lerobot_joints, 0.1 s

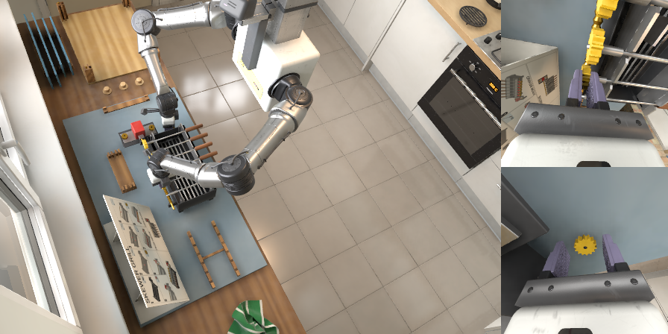R joints 74 30 -120 109 -118 60 -75, 389 -124 872, 0 0 -100, -26 -96 0, 56. L joints 94 32 -124 94 92 -58 -31, 537 190 989, -1 0 -100, -100 0 1, 12. Torso joints 466. Base. Camera 757 858 2454, -34 -35 -87, -87 46 16
{"right_j1.pos": 74.3, "right_j2.pos": 30.4, "right_j3.pos": -119.9, "right_j4.pos": 108.9, "right_j5.pos": -118.4, "right_j6.pos": 60.4, "right_j7.pos": -74.9, "right_grip.pos": 59, "left_j1.pos": 94.4, "left_j2.pos": 32.4, "left_j3.pos": -124.0, "left_j4.pos": 93.7, "left_j5.pos": 92.3, "left_j6.pos": -58.4, "left_j7.pos": -30.6, "left_grip.pos": 12, "t1.pos": 466.4, "forward.pos": 0.0, "left.pos": 0.0, "turn_left.pos": 0.0}

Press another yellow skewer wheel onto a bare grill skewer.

{"right_j1.pos": 72.7, "right_j2.pos": 29.6, "right_j3.pos": -120.2, "right_j4.pos": 106.7, "right_j5.pos": -119.3, "right_j6.pos": 59.3, "right_j7.pos": -75.4, "right_grip.pos": 59, "left_j1.pos": 94.5, "left_j2.pos": 32.7, "left_j3.pos": -124.2, "left_j4.pos": 94.3, "left_j5.pos": 92.0, "left_j6.pos": -58.2, "left_j7.pos": -30.1, "left_grip.pos": 0, "t1.pos": 466.4, "forward.pos": 0.0, "left.pos": -0.1, "turn_left.pos": 0.0}
